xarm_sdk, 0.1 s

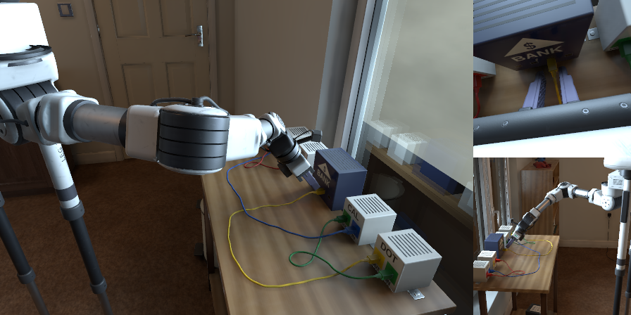R 797 292 68, 57 23 -79, 37 -93 -1, 22. Base. Camera 714 -459 538, -16 87 -47, 98 18 0
arm.set_servo_cartesian([796.5, 291.7, 68.5, -179.6, -38.1, 21.6])
arm.set_gripper_position(168)
base.move(0.0, 0.0, 0.0)

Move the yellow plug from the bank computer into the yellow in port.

arm.set_servo_cartesian([807.5, 295.9, 52.5, -179.6, -38.1, 21.6])
